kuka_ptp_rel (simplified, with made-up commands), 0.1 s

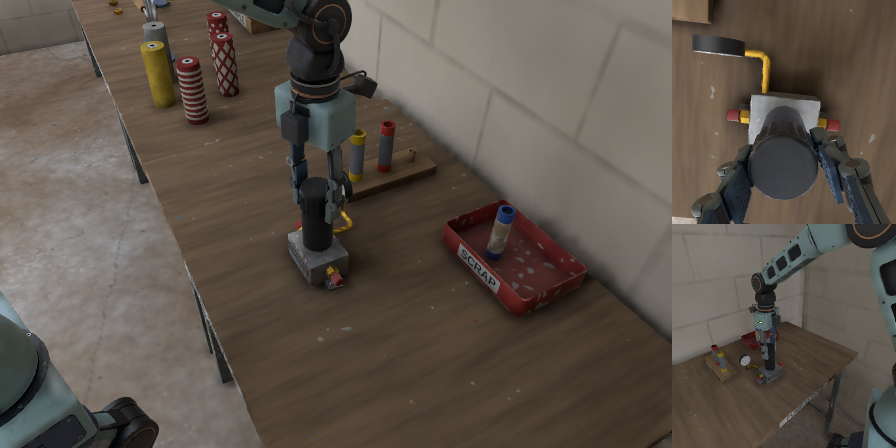R joints -4 22 -16 100 7 59 162, 505 -73 144, 0 0 -100, 6 -100 0, 53. Torso joints 298. Base. Camera 85 -510 662, 53 50 -68, 70 -72 2

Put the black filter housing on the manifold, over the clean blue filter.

PTP_REL {A1 -0.63, A2 0.31, A3 -0.74, A4 -0.11, A5 0.35, A6 0.06, A7 4.25}
GRIP(36.4)
